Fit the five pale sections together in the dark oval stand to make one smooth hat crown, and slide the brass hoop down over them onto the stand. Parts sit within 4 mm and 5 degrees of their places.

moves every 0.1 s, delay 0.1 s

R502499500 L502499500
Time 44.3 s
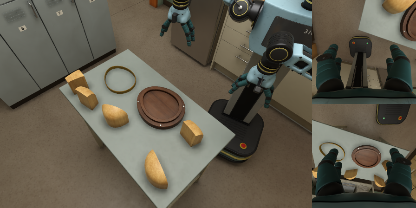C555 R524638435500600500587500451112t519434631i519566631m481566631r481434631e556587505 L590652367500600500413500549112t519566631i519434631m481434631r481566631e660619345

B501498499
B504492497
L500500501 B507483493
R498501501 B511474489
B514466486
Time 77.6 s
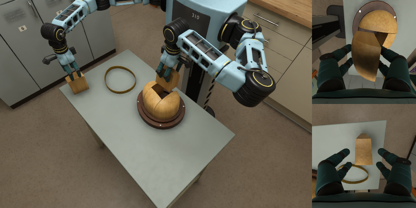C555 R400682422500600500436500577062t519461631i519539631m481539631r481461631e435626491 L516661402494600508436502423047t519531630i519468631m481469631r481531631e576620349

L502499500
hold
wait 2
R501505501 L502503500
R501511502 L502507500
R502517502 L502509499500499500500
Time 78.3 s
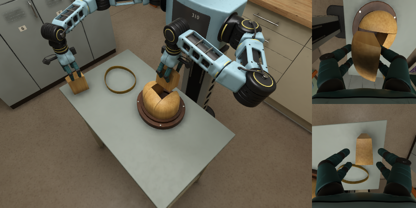C555 R400682422500600500436500577062t519461631i519539631m481539631r481461631e435626491 L516661401494600508436502423047t519531630i519468631m481469631r481531631e577620349

R502518501t500507500i500494500m500494500r500506500 L503507499
R502515501t500513500i500488500m500488500r500512500 L503504499
R501509500500500500500i500488500m500488500r500512500 L503502499499500499500
R501505501t500501500i500498500m500498500r500502500 L501503501497500498500
Rt500504499i500491498m500489498r500511498 L500504502496500497500
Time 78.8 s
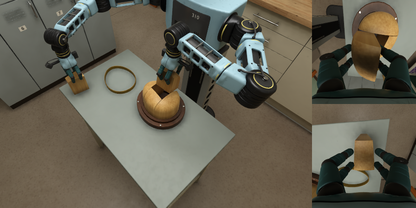C555 R400688423500600500436500577043t519471631i519530631m481533631r481468631e435628491 L517664401494600507437502423047t519531630i519468631m481469631r481531631e577621349

R501501501t500515496i500476492m500472492r500528492 L499508503495500496500
Rt500526491i500462483m500458482r500542482 L498511503495500496500
Rt500524491i500464483m500458482r500543481 L499514503
R502497500m500459481 L499517503498500498500
R502488500i500464483 L500523502
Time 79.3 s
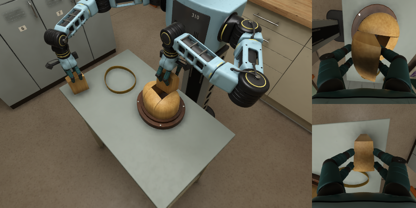C555 R400688423500600500437500577036t519474630i519526630m481531631r481469631e435628491 L516667402499600502436501423047t519531630i519468631m481469631r481531631e572621350

R502475500 L500530502
R501459500 L501537502
R501446501 L501540502
R502439501 L502539501
R502437501e501473492 L502535500
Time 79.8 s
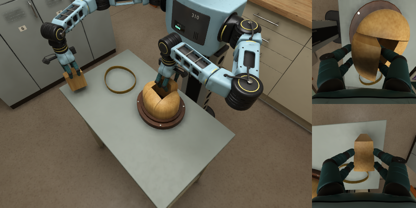C555 R400679423500600500437500577036t519474630i519526630m481531631r481469631e435625491 L515679402501600501437501423047t519531630i519468631m481469631r481531631e571627350

R502443500 L502527500
R502452500 L502518500
R502468501
R502482501
L501500501499500500500
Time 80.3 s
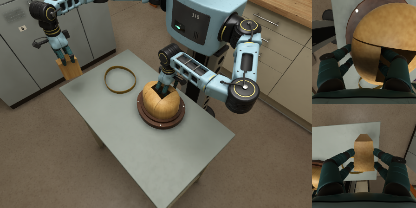C555 R400659423500600500436500577036t519474630i519526630m481531631r481469631e436616490 L515690402500600501436501423047t519531630i519468631m481469631r481531631e572632350

hold
hold
hold
R517497496500506500500 Lt499485497i500526492m500525493r500474492
R533496491501512500500 Lt500495499i500509498m500509498r500491498
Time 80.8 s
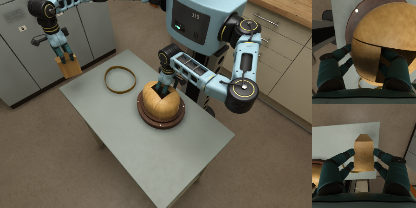C555 R400657423500600500437500577036t519474630i519526630m481531631r481469631e436616489 L515690402500600501436501423047t519531630i519468631m481469631r481531631e571632350

R553494485501520501500 L501498500t500501500i500499500m500499500r500501500
R566493482501526501500 L502496500t500503500i500497500m500497500r500503500
R575493480501529501500 L502486500t500505500i500495500m500495500r500505500
R579493479501531501500 L502474500t500498500i500504500m500503500r500497500
R580493478501531501500 L504460496t500490499i500515498m500515498r500485498
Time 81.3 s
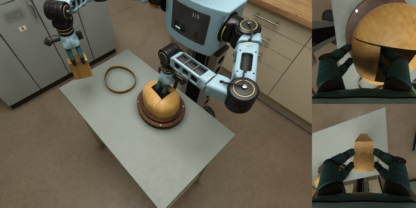C555 R421655417498600501461498592036t519474630i519526630m481531631r481469631e436615489 L515688402500600501436501423055t519535631i519464631m481465631r481535631e571630350

R581493478500532501500e506491475 L509452489t500481496i500528493m500528493r500472493
R581492478500532501500 L519460473t500498500i500504500m500503500r500496500e534480492
R581492478500532501500 L531473456t500506502i500492502m500492502r500508502e557486492
R582492478500532501500 L539486444
R582493478500532501500 L543493437
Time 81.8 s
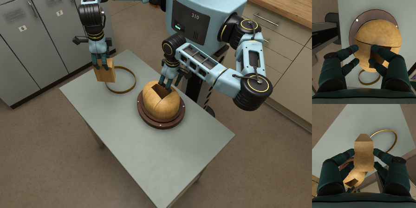C555 R448653409497600503499497600036t519474630i519526630m481531631r481469631e438612482 L519674396500600501436500423033t519527630i519477630m481477630r481522630e580624348

R582493478500532501500 L544496436i500497500
R580493478500532501500 L543497438m500498500r500501500
R580493479500532501500 L538497447
R580493479500531501500 L530498457498500500500
R578494480500530501500 L520498473
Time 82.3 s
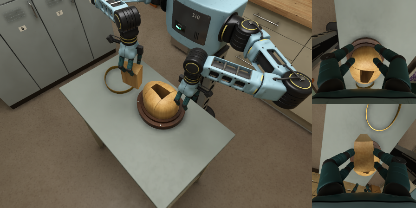C555 R479651400496600504540498591036t519474630i519526630m481531631r481469631e446608465 L535672372500600502436501423046t519531631i519469631m481469631r481531632e609624351

R573496481499529502500 L511499486
R559501485499524501500
R543504489499518501500
R526505495
R513503498
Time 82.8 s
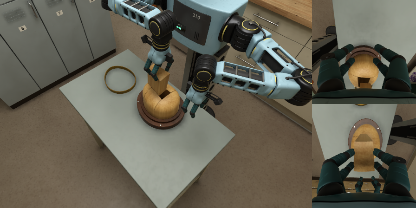C555 R507650393495600506571499570036t519474630i519526630m481531631r481469631e462604448 L541672365499600500436500423046t519531631i519469631m481469631r481531631e616624354

hold
hold
hold
hold
hold
R500499502
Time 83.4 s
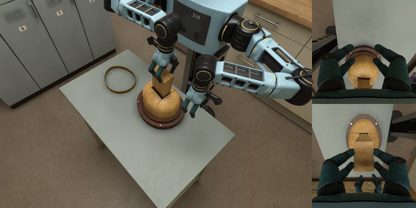C555 R509651392495600506573499569036t519474630i519526630m481531631r481469631e463604448 L541672365500600500436500423046t519531631i519469631m481469631r481531631e616624354

R499499503 L499499502
L498499502
hold
hold
hold
hold
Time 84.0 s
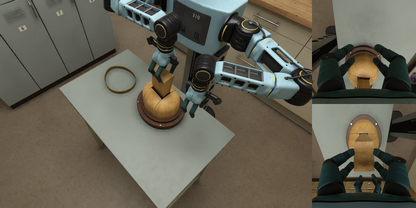C555 R508651393495600506573499569036t519474630i519526630m481531631r481469631e462604448 L540672365500600500436500423046t519531631i519469631m481469631r481531631e615624354

R500503502500501500500
R499507501
R500508501
R500507501
R501504501
R501502501499500499500
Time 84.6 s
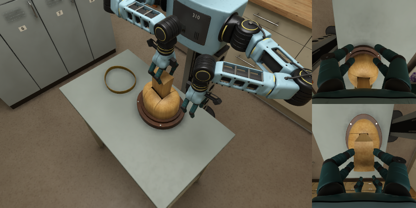C555 R508654392495600506573499568036t519474630i519526630m481531631r481469631e462605448 L540672365500600500436500423046t519531631i519469631m481469631r481531631e615624354

R500503502498500498500
R498504504497500497500
R496507505496500496500
R495510506495500496500
R496515506
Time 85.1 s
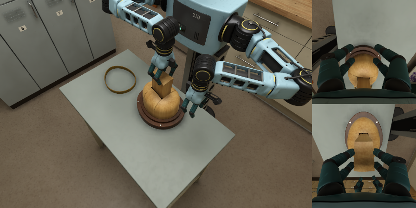C555 R508656393498600503573499568036t519474630i519526630m481531631r481469631e460606449 L540672365499600500436500423046t519531631i519469631m481469631r481531631e615624354

R497520505497500498500
R498528504
R499536503
R499541503
R499542502
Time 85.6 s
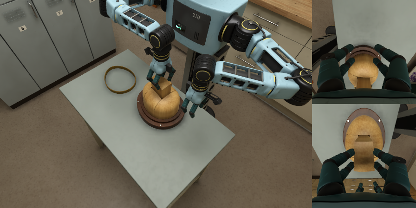C555 R507668394501600500573499568036t519474630i519526630m481531631r481469631e456612451 L540672365499600500436500423046t519531631i519469631m481469631r481531631e615624354

R499534502
R500523502t500517495i500472489m500467488r500533488
Rt500506499i500490498m500488498r500512498
Rt500499500i500501500m500501500r500499500
Rt500497500i500503500m500503500r500497500
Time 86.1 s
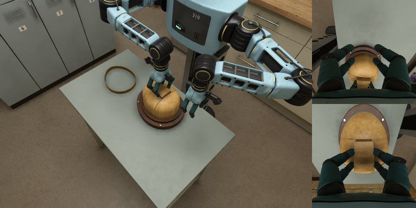C555 R507677394501600500573499568037t519473630i519527630m481531631r481469631e455616451 L540672365500600500436500423046t519531631i519469631m481469631r481531631e615624354

R500497502t500496500i500504500m500504500r500496500
R500491502
R500486501t500505501i500495501m500494500r500506500
R500486501t500510501i500489501m500488500r500512500
R500489501t500511501m500488500r500512500
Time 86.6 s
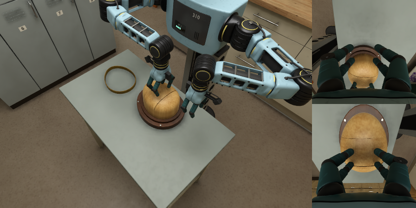C555 R507675394501600500573500568040t519472630i519528631m481533631r481468631e455616451 L540672365500600500436500423046t519531631i519469631m481469631r481531631e615624354

Rt500511500i500488500m500488500r500512500
R500499502t500507500i500494500m500488500r500512500
R500504502t500505500i500494500m500489500r500511500
R500508502t500504500i500496500m500495500r500505500
R500510501t500501500i500498500
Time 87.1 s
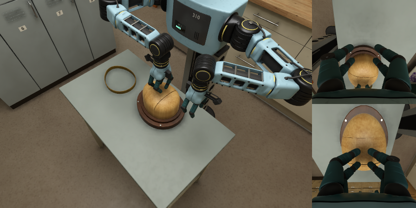C555 R507674394501600500573499568014t519485631i519515631m481515631r481485631e455615451 L540672365500600500436500423046t519531631i519469631m481469631r481531631e615624354

R500511501t500505498i500492497m500493497r500507497
R500510501t499500500i500499500m500499500r500501500
R500509501t500503499i500494498m500494498r500506498
Rt500506498i500491496m500491496r500509496
Rt500508497i500488495m500488495r500512495
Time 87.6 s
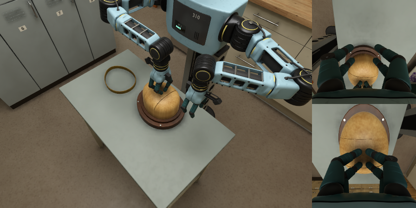C555 R507677394501600500573500568003t518490630i519509629m481509629r481491629e455617451 L540672365499600500436500423046t519531631i519469631m481469631r481531631e615624354

R500503502t500503499i500495498m500495498r500505498
Rt500495502i500507503m500506503r500494503
Rt500494503
Rt500494504
R499501502t501487503i500513502m500512502r500488502
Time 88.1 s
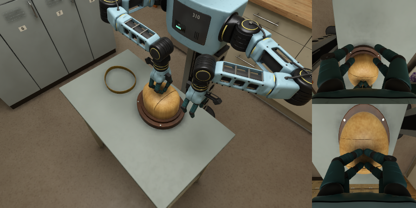C555 R507677394500600500573500568003t518490630i519509629m481509629r481491629e455617451 L540672365499600500436500423046t519531631i519469631m481469631r481531631e615624354

R495492505500501499500t501473501i500526501m500526501r500474501
R489483512500502499500t501470500i500521500m500528500r500471500 L498499502
R476484527500504499500t500482499i500513500m500519500r500480500 L489496508500502500500
R463491543500506500500t500499500i500503500m500504500r500495500 L478493517500504500500
R452505555500508500500t499506500m500497500r500503500 L461495527500507500500e450498484
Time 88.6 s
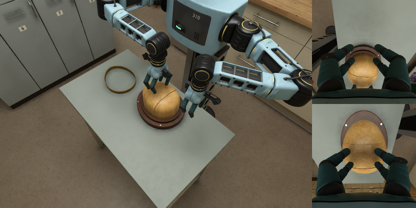C555 R501674400501600500576500566053t519462631i519531631m481536631r481464631e449615458 L538671367499600500435500424046t519531631i519469631m481469631r481531631e612624352

R447514560501509500500t500506500r500505500 L447499536500509500500e432499484
R445519561501509500500t500504500m500497500 L437503541500511500500e419498489
R446522562501509501500 L433505544500512500500
R446522562501509501500 L432506545500512500500
R447522563501509501500 L432506546500512501500
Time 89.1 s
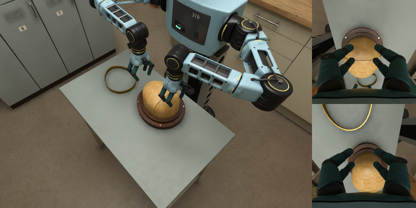C555 R480680422501600499583500556046t519469631i519531631m481531631r481468631e436618486 L515672381501600500425501434046t519531631i519469631m481469631r481531631e583623348

R446522563501509500500 L432506547500512501500
R446522563501509500500 L431506547500512502500
R446522563501509501500 L431506546500512502500
R447522563502509501500 L431507545500512502500
R447522563502509501500 L433509544500512502500
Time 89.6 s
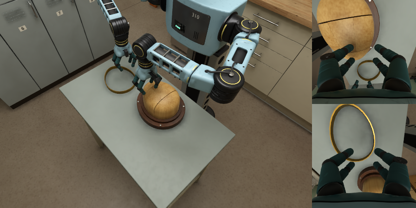C555 R461688444501600499588500547046t519469631i519531631m481531631r481468631e436622513 L490674396501600500416501445046t519531631i519469631m481469631r481531631e558624355

R448523561502509501500 L437513542500512502500
R451526557501508501500 L447523536500510502500
R457530550501507501500 L459534527500508502500
R468532538501505501500 L474543517500505502500
R480530524 L486547508
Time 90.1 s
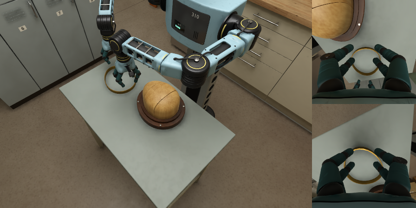C555 R440699466501600500593499536046t519469631i519531631m481531631r481468631e448626540 L467684411501600500409501458046t519531631i519469631m481469631r481531631e534628374

R490521513 L495549503
L499548500
L501543500
R501501501 L501535500
L502523500
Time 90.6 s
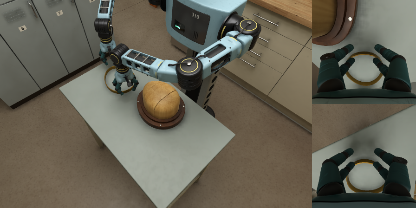C555 R437705470500600500594500535046t519469631i519531631m481531631r481468631e449626541 L465702412501600500409501459046t519531631i519469631m481469631r481531631e533636377

hold
hold
hold
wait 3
R502499499 L502499499
R502499498 L502499498
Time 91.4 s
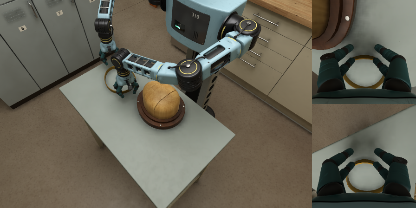C555 R437705470500600500594500535046t519469631i519531631m481531631r481468631e449626541 L465705412500600500409500459046t519531631i519469631m481469631r481531631e533637377

hold
hold
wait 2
R502503500 L501504500
R502508500 L501508500
R502514500 L501514500
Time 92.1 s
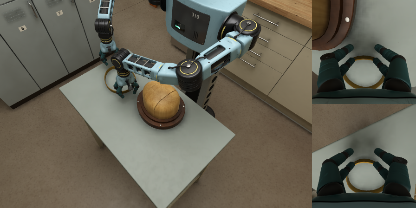C555 R437705469500600500594500535046t519469631i519531631m481531631r481468631e449626541 L465705411500600500409500459046t519531631i519469631m481469631r481531631e533637377

R502517499 L501517501
R502516498 L500516502
R503512497 L500513503
R504507495 L499508504
R504504494 L499504506
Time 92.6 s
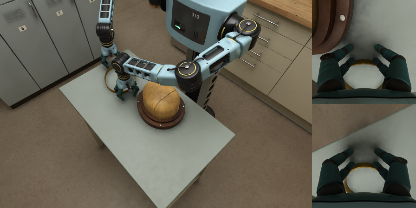C555 R438711468500600500594500535046t519469631i519531631m481531631r481468631e447627538 L465711412500600500409500459046t519531631i519469631m481469631r481531631e533640379

R505501494 L498502507
R504500494 L498500507
R504499495
R503498496r500501500 L500498504
R503491496 L500491504
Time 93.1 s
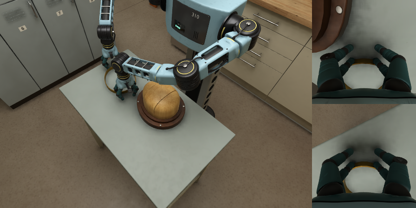C555 R439712467500600501594500535046t519469631i519531631m481532631r481468631e446628537 L464712413500600500409500458046t519531631i519469631m481468631r481531631e532641381

R502482497r500502500 L500482504
R502469497r500503500 L501470504r500501499
R503461498499500500500 L501461504
R503460497m500498500r500504500 L501460504
R503466498 L501465503m500501500
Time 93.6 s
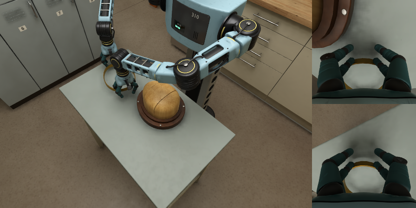C555 R439703467500600501594500535046t519469631i519531631m481532631r481467631e448626540 L464704413500600500409500458046t519531631i519469631m481468631r481532631e532636379

R503476497r500505500 L501476503
Rm500497499r500506499 Lr500499500
hold
Rm500496499 Lm500502499
Rr500506499 Lr500498500
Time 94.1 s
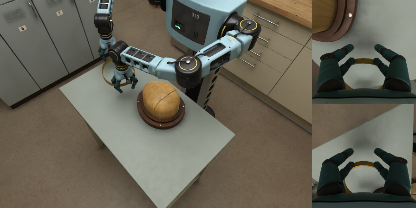C555 R439697467500600501594500534046t519469631i519531631m481533631r481467632e449625541 L464697413500600500409500458046t519531631i519469631m481468631r481532631e532633378

hold
R502496498m500495499r500507499 L500496504
R502486497 L500485504m500502500
R503472497r500508498 L501472504r500498500
R505455495m500495499 L502455503
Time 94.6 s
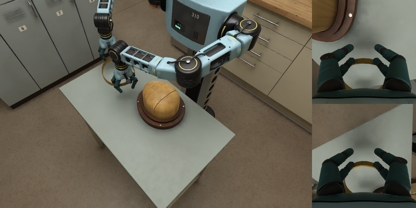C555 R439696467500600501594500534046t519469631i519531631m481532631r481467631e449625541 L464696413500600500409500458046t519531631i519469631m481469631r481532631e532633378

R508444493 L507444500
R518443483500498500500m500494500 L518443491501499500500r500497500
R529451473500496500500r500508499 L531451481501498500500
R540467462500495499500m500493500r500509499 L544466471501497500500
R548481454500495499500m500493499 L553481464501497500500
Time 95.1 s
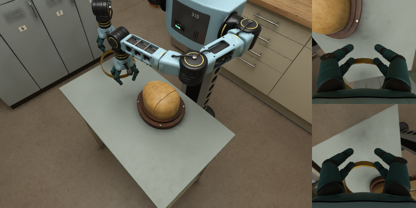C555 R442678464500600501594500535046t519469631i519531631m481533631r481468631e447623539 L468678411500600499410500457046t519531631i519469631m481468631r481532631e535625373

R552492451499495499500m500493499e473491443 L558492461501497499500m500503500
R554497450499495499500e474492438 L559497460501496499500
R555498450499494499500m500492499r500510499 L560498460501496499500
R555499450499494499500 L560499460501496499500
R555499449499494499500 L560499460501496499500
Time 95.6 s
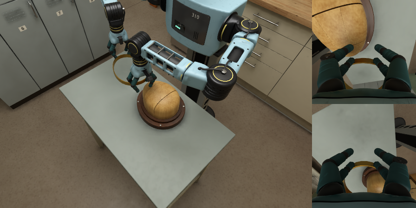C555 R462673445500600502591499541046t519469631i519531631m481532631r481468631e436620513 L491673393500600500413500451046t519531631i519469631m481468631r481532631e560624354

R556500449499494499500m500492498r500511498 L560500460501496499500m500504499r500496499
R555500449499495499500 L560501460501496499500
R554502451499495499500e508496424 L558502462501496499500
R549508456499495499500m500492498 L552508466501497499500
R542515462498496499500m500491498r500511498 L544515472500497499500
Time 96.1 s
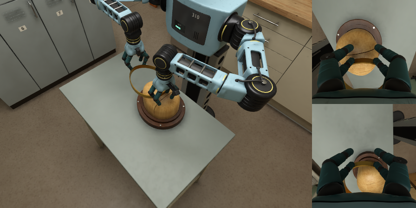C555 R482674426500600503588499547046t519469631i519531631m481532631r481468631e437619483 L514674377500600501416500445046t519531631i519469631m481468631r481532631e587625348

R531520473498497499500r500512498 L531521481
R519521483 L518521490
R511515491 L508515498m500505500
L502508502
R503503498498499499500m500491499
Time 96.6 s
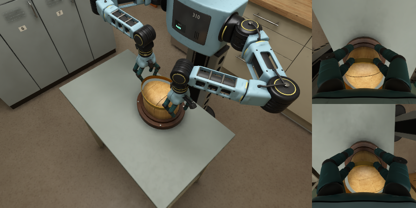C555 R491681418500600502587499549046t519469631i519531631m481532631r481468631e440622473 L525681370501600500418501443046t519531631i519469631m481468631r481531631e598627349

R503500498r500513498
Lm500505499
R502499498499499499500
Rm500490499 Lr500496500
Rr500513498
Rr500513497
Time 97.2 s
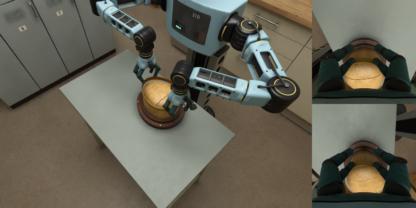C555 R491682418501600502587498550046t519469631i519531631m481532631r481468631e440622473 L525682369501600500418501443046t519531631i519469631m481468631r481532631e598627349

R502501499m500490498r500514497 L498502505501501500500m500505499r500495499
R502505499 L498506505
R501511499 L498512505m500506499
R501516499500499499500 L497517505
R501522499 L497522505
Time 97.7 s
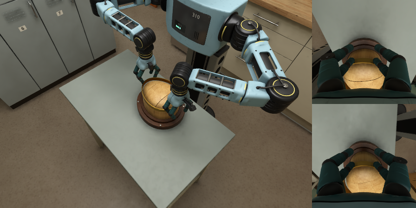C555 R491684418501600502587498550046t519469631i519531631m481532631r481468631e440623474 L525684370502600501418502443046t519531631i519469631m481468631r481531631e597628349

R502526499r500514497 L497526505
R502529499m500489498 L498529505501501501500
R502529498 L498530505
R502526498r500515497 L499527505
R503522498 L499522504r500495499
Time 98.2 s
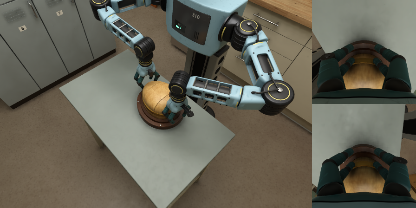C555 R491696418501600503587497550046t519469631i519531631m481531631r481468631e440629473 L525696370502600501418502443046t519531631i519469631m481468631r481531631e597633349

R503515498 L499515504m500507498
R503510498 L498510505
L498505505
R502502499 L498502504
R499499502 L501499501
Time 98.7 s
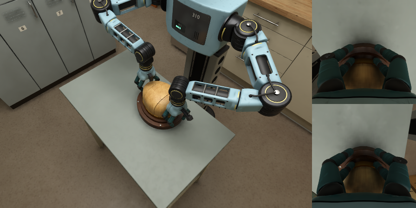C555 R491701418501600503587497550046t519469631i519531631m481531631r481469631e440631473 L525701370502600501417502444046t519531631i519469631m481469631r481531631e597635349

R497498506 L504498497
R495496509 L506497494m500506499
R494494510m500492498 L506494492m500505500
R494485510m500498499r500505498 L507486492500500500500m500500501r500499500
R494475509t500496500i500504500m500510502r500490502 L506474492t500505499i500495500m500491501r500508500
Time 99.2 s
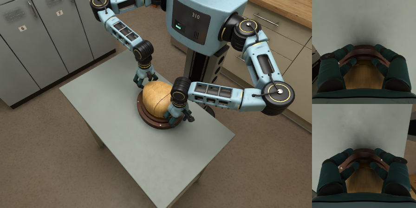C555 R489699420502600502586497550046t519469631i519531631m481522629r481482629e439631476 L526700368501600502417502444046t519531631i519469631m481474630r481527630e599634350

R493458511t500484500i500516500m500524502r500473503 L507458491t500517500i500483500m500478501r500521501
R492444513t500473500i500527500m500535502r500461503 L509444489t500528500i500472501m500468501r500531501
R490432516t500471500i500531500m500535501r500462501e494466521 L511432486t500526501i500473501m500471501r500528501e513476500
R489427518i500523499m500525499r500473499 L513427485i500478499m500477499r500523499e511474501
R490432517t500489499 L512431486t500510499r500513499
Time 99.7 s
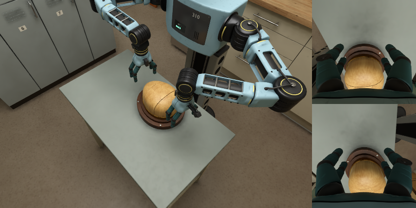C555 R486681424502600501586498550102t519440632i519558632m481557633r481444633e437623482 L529682363501600502417502444101t519559632i519443632m481443632r481557632e604628350

R492442515t500496499 L510442488i500494499
R494461511 L507461492
hold
L502491499
hold
